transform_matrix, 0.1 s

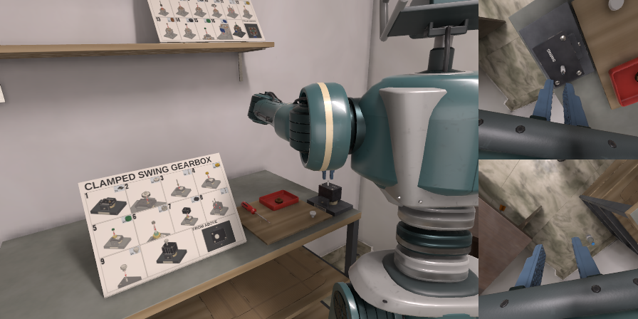R 390 -228 179, -1 0 -100, -2 100 0, 40. L 504 77 114, 1 0 -100, 11 99 0, 16. Base. Camera -550 346 530, 95 6 -30, 5 -100 -6
right matrix: -1.000 -0.016 -0.007 0.390 -0.016 1.000 0.003 -0.228 0.007 0.003 -1.000 0.179; gripper: 0.040
left matrix: -0.994 0.107 0.006 0.504 0.107 0.994 -0.002 0.077 -0.007 -0.002 -1.000 0.114; gripper: 0.016
base: 0.000 0.000 0.000

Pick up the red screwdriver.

right matrix: -1.000 -0.016 -0.006 0.390 -0.016 1.000 0.003 -0.228 0.006 0.003 -1.000 0.179
left matrix: -0.973 -0.231 0.007 0.498 -0.231 0.973 0.000 0.099 -0.007 -0.002 -1.000 0.126; gripper: 0.042
